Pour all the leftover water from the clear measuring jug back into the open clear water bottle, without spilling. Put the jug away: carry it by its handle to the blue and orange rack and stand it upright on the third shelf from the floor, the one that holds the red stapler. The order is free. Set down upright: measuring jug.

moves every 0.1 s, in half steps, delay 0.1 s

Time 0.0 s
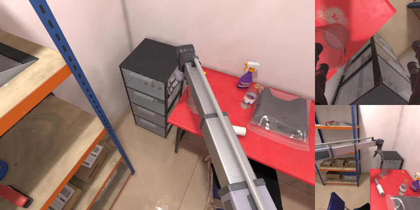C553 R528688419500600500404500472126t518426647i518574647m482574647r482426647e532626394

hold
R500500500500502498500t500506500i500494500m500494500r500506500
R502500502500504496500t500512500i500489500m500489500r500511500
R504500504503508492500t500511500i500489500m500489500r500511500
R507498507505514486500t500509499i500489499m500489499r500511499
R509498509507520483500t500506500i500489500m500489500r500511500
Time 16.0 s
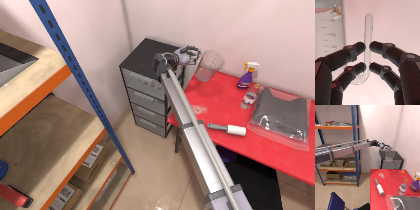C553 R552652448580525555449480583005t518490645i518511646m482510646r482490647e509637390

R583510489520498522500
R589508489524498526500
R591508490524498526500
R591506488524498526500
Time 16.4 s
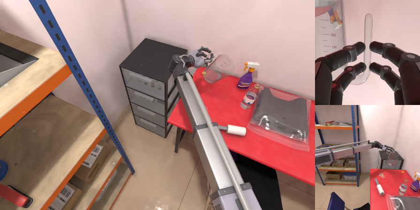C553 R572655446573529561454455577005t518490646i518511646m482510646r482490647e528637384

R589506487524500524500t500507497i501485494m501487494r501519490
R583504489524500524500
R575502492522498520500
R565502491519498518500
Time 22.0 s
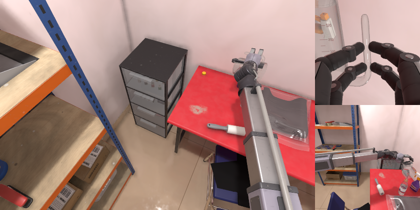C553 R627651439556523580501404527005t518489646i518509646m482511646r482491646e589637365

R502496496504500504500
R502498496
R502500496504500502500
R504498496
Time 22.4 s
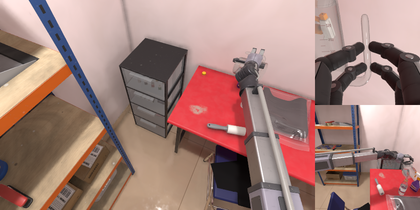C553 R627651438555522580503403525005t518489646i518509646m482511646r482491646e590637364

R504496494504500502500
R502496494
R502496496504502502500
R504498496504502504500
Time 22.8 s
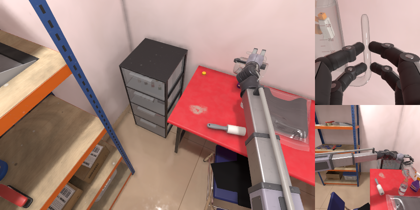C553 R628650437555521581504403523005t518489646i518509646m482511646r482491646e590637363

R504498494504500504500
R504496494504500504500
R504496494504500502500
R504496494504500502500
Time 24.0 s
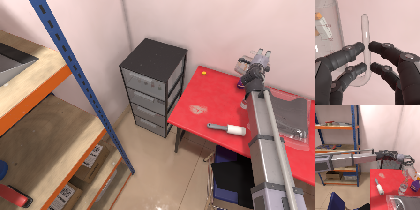C553 R632648434554519582513402514005t518489646i518509646m482511646r482491646e594637359

R509496491505500506500
R509496491507500507500
R511496491507500509500
R511496491507502507500
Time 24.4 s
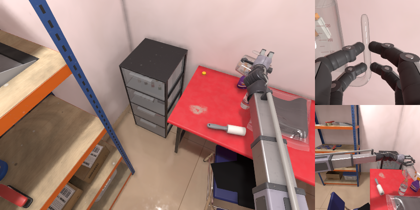C553 R633648432553518583517402510005t518489646i518509646m482511646r482491646e596637357

R511496491505502506500
R509496493505500506500
R509496493505500506500
R509496493505500506500
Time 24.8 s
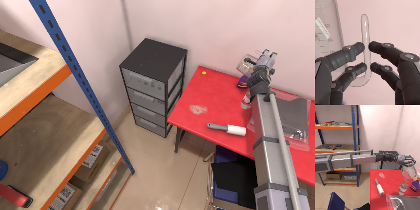C553 R636647431552517584522403506005t518489646i518509646m482511646r482491646e598637355

R506498495504500504500
R504498496504500504500
R502498498
hold
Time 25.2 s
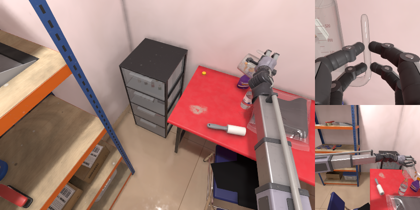C553 R637647430552516584525403503005t518489646i518509646m482511646r482491646e599637354

hold
Rt501509496m500483492r500516493
R500500498
hold
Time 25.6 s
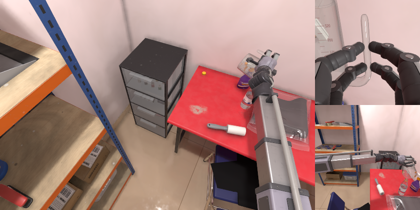C553 R637647430552516584525403503005t519489646i518509646m482511646r482491646e599637354

hold
hold
R498496498
R494492496502500498500
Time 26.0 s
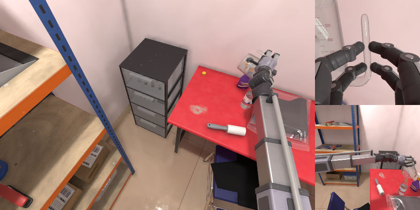C553 R637647430552516584525403503005t519489646i518509646m482511646r482491646e599637354

R487488493504500494500
R479486492505500492500
R467486489503498490500
R455484486501498488500
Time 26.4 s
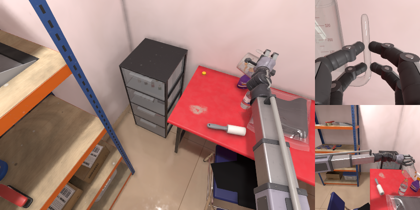C553 R632644428552511584520402501005t519489646i518509646m482511646r482491646e595637352

R439488485497496486500
R425492486495494486500
R405498484489492483500
R393502481486490481500
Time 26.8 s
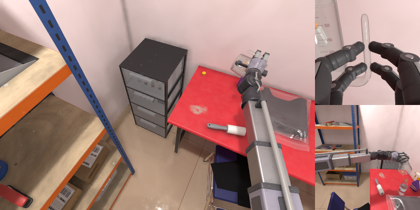C553 R617642425550509586509401505005t519489646i518509646m482511646r482491646e583637347

R387508481484488481500
R385510480484488481500
R385514478484486481500
R383516478484486479500
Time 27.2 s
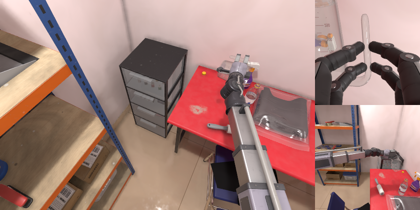C553 R591645420543513589492402519005t519489646i518509646m482511646r482491646e566637341

R384518476482484480500
R386520476482484480500
R388518475482482480500
R390522471482482480500
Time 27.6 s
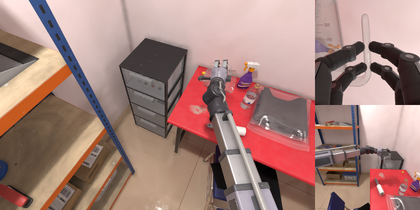C553 R570648416536519591477407528005t519489646i518510646m482511646r482491646e549637335

R392524469482482480500
R388524467482480480500
R389522463482480478500
R393520461484480479500
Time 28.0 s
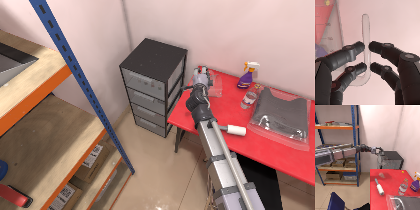C553 R544653408527527593458417536005t519489646i518510646m482511646r482491646e535637328

R393516455488478479500
R392512451490478477500
R394508445492478477500
R398506445492478475500
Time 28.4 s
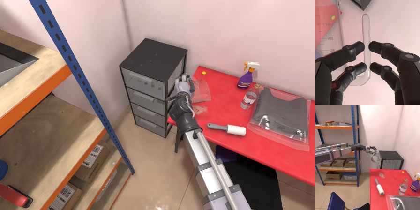C553 R525655400518530594442426535005t519489646i518510646m482511646r482491646e521637318

R401506440492476475500
R401504438494476475500
R405504436494476475500
R405504434494476475500
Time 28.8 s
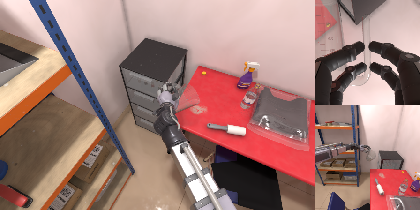C553 R501657385507532595423442525005t519489646i518510646m482511646r482491646e509637306

R404506430496476476500m500483491r500516493
R408504428496476476500
R412506426498474476500
R414504425498472476500
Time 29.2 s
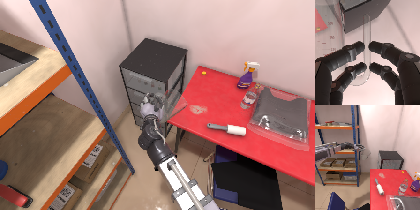C553 R484657372498533594412454514005t519489646i518510646m482510645r482490647e499637293

R414506421498470474500
R414506419498470474500
R419506417500470476500
R423504415502470476500
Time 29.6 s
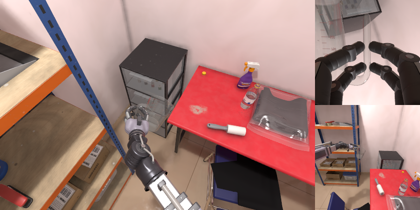C553 R467659355484535592404471495005t519489646i518510646m482510645r482490647e492637279

R423504413502468476500
R425506413502466476500
R425506413502464476500
R427506414504464476500
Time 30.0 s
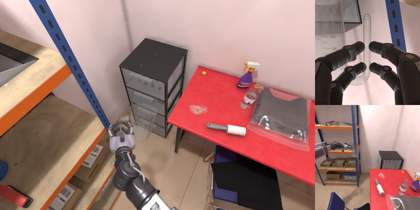C553 R451660337470537588405487472005t519489646i518510646m482510645r482490647e487637266

R429508416504464478500i501487494m501484492r501517492
R431510418503464482500
R429510418503462484500
R428512420503460486500t499508497i501488495m501484493r501517492
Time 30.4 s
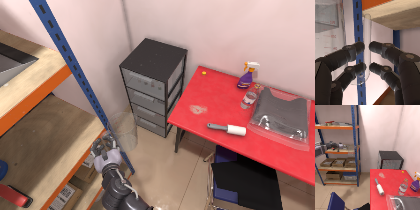C553 R435661320454540579414501449005t519489646i518510646m482510645r482490647e483637256

R430514424501462488500
R434514430499464492500
R443510441497468494500i501487495m501485493r501518492
R454506456498474496500
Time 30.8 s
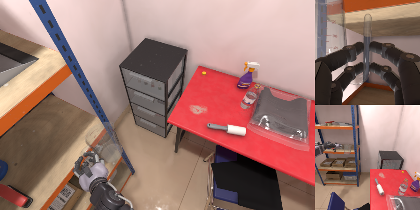C553 R421664305438544565429505429005t518489646i518510646m482510645r482490647e480637251

R466504471498482498500
R477502484498490498500
hold
hold
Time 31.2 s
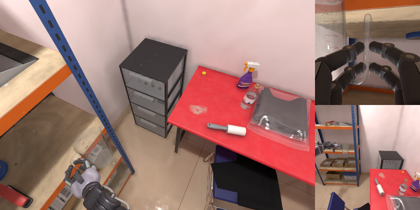C553 R416665301433546559436505424005t518489646i518510646m482510645r482490647e478637250

R500500500
hold
R500500500
hold
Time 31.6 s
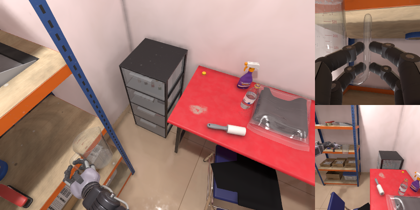C553 R416665301433546559436505424005t518489646i518510646m482510645r482490647e478637250

hold
hold
hold
hold
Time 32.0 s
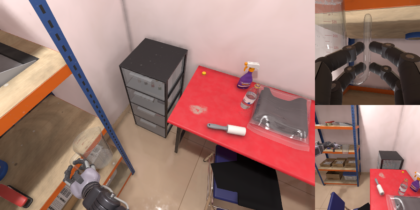C553 R416665301433546559436505424005t518489646i518510646m482510645r482490647e478637250

hold
hold
hold
R494496503504500500500
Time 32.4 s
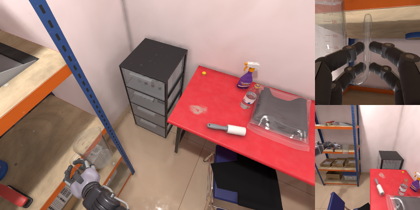C553 R416665301434546559436505424005t518489646i518510646m482510645r482490647e478637250

R485494507504502502500
R473488514506502504500
R460482519507504509500
R444476527509506511500
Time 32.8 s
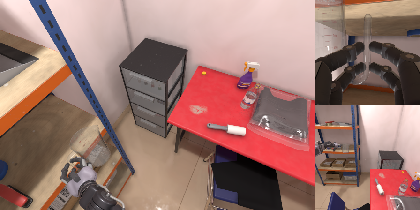C553 R410662304433541562434505425005t518489646i518510646m482510645r482490647e473637252

R429472534509508513500
R414468539511508515500
R406468540511508515500i501487494m501486493r501519491
R402470540511506513500
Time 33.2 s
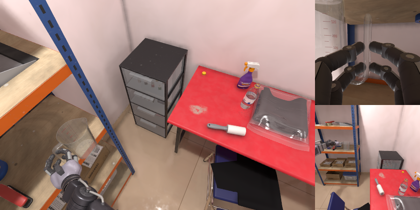C553 R394656311433532567430503429005t518489646i518510646m482510645r482490647e457637257

R402476538509506511500
R405480534507504509500
R413486527506502504500
R430490520504502502500
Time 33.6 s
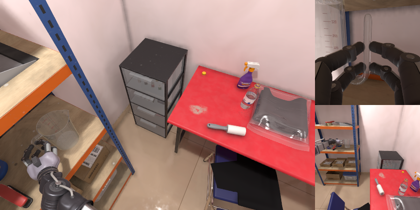C553 R375652318434524571427502431005t518489646i518510646m482510645r482490647e438637263

R445494515
R461496511
R475498506
hold
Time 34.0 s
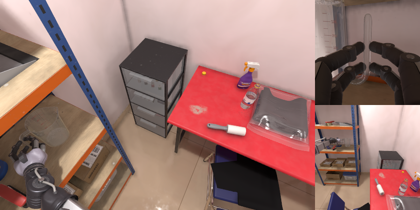C553 R366651321434523571427502432005t518489646i518510646m482510645r482490647e429637265

R498498500
hold
hold
R500502500
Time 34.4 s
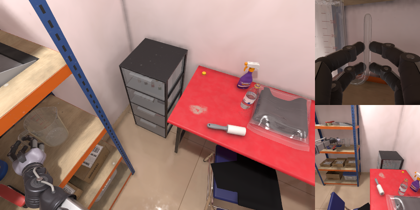C553 R366651321434523571427502432005t518489646i518510646m482510645r482490647e428637265

R500512500e500512500
R500528500500500500500e500530500
R500546500e500542500
R500558500e500548502
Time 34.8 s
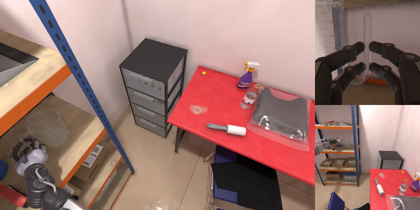C553 R366656321434524571427502432005t518489646i518510646m482510645r482490647e428642265

R500560500e500548502
R500556500e500546500
R500550500e500546500
R500540500e502546498
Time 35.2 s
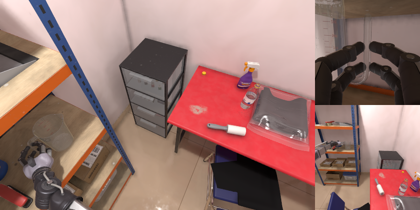C553 R366668321434525571427502432005t518489646i518510646m482510645r482490647e428652265

R500522498e502530498
Rt500509496i501488495m501486494r501520490
hold
Rm501484493r501518491
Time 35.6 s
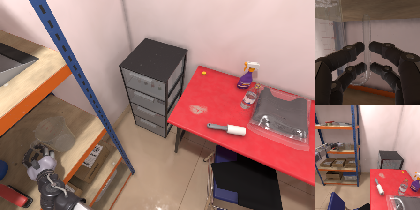C553 R366670321434523571427502432005t518489646i518510646m482511646r482491646e428656265

hold
hold
Rt500506498i500492497m500489496r500512495
Rt500501499i500498499m500497499r500503499
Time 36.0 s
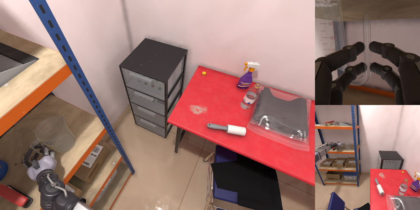C553 R366670321434523571427502432005t518489646i518510646m482511646r482491646e428656265

Rt500499500i500501500m500501500r500499500
Rt500498500i500501500m500501500r500499500
Rt500498500i500502500m500502500r500498500
Rt500498500i500502500m500502500r500498500
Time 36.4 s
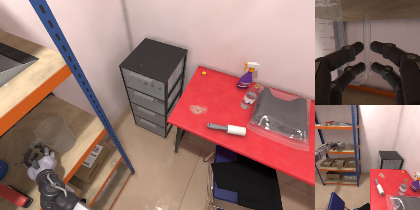C553 R366670321434523571427502432009t518487646i518512647m482513646r482489647e428656265

Rt500495500i500506500m500506500r500492500
Rt500495500
Rm500504500
hold
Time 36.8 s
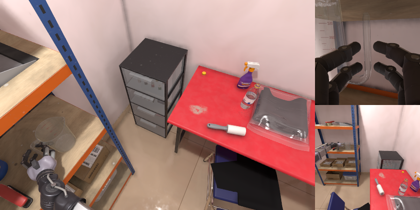C553 R366670321434523571427502432020t518482646i518518647m482518646r482482647e428656265

Ri500501500
Ri500501500
hold
hold
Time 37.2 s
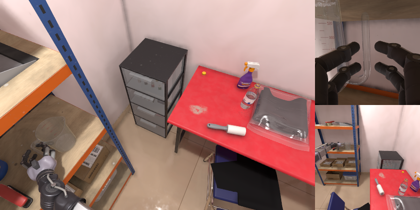C553 R366670321434523571427502432021t518482646i518519647m482519646r482481647e428656265

R504500494
R511500487
R524500472
R536500459
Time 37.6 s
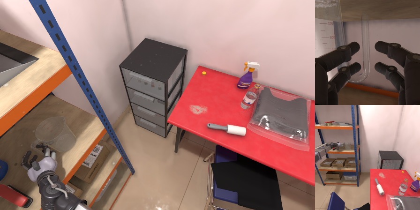C553 R368670318434524571427502432021t518482646i518519647m482519646r482481647e431656262

R549500442
R562500433
R572500426
R581500424
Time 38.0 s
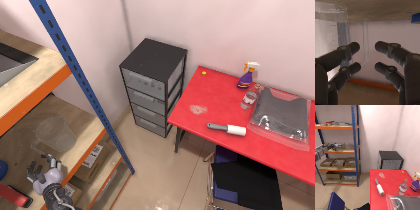C553 R380670305434523571427502432021t518482646i518519647m482519646r482481647e443656250

R582502427
R576500434
R563500447
R551502462
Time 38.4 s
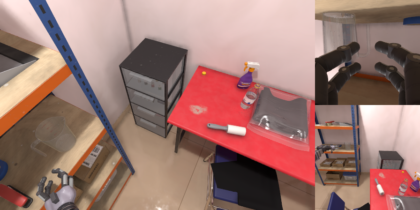C553 R396670291434523571427502432021t518482646i518519647m482519646r482481647e459656237

R534502475
R522500482
R509500491
hold
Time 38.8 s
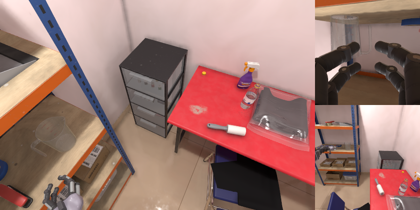C553 R401670287434524571427502432021t518482646i518519647m482519646r482481647e465656234

hold
hold
hold
hold
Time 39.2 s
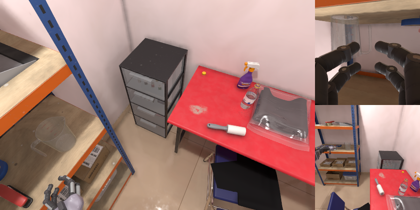C553 R401670287434524571427502432021t518482646i518519647m482519646r482481647e465656234

hold
hold
hold
hold
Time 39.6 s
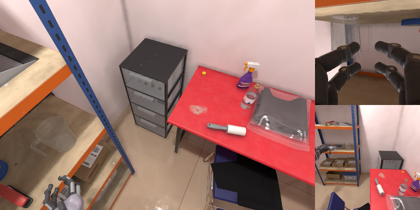C553 R401670287434524571427502432021t518482646i518519647m482519646r482481647e465656234

hold
hold
hold
hold
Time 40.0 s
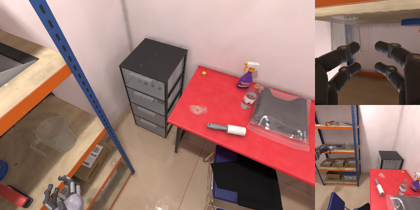C553 R401670287434524571427502432021t518482646i518519647m482519646r482481647e465656234

hold
hold
hold
hold
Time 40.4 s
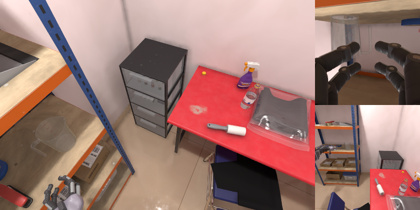C553 R401670287434524571427502432021t518482646i518519647m482519646r482481647e465656234

hold
hold
hold
hold
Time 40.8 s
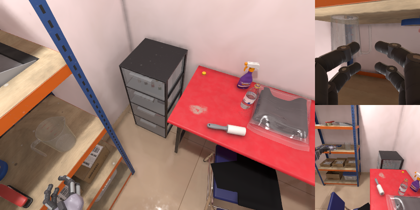C553 R401670287434524571427502432021t518482646i518519647m482519646r482481647e465656234

hold
hold
hold
hold
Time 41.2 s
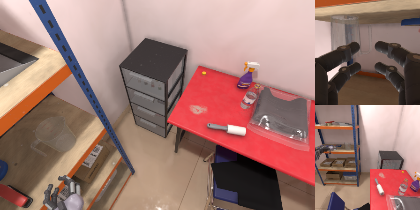C553 R401670287434524571427502432021t518482646i518519647m482519646r482481647e465656234

hold
hold
hold
hold
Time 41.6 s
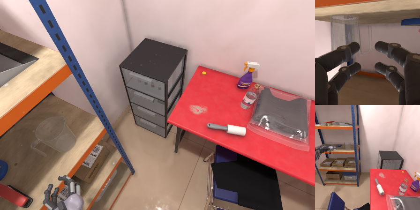C553 R401670287434524571427502432021t518482646i518519647m482519646r482481647e465656234

hold
hold
hold
hold
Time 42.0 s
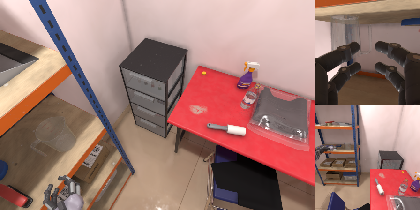C553 R401670287434524571427502432021t518482646i518519647m482519646r482481647e465656234

hold
hold
hold
hold
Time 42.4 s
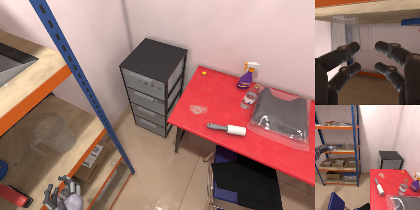C553 R401670287434524571427502432021t518482646i518519647m482519646r482481647e465656234

hold
hold
hold
hold
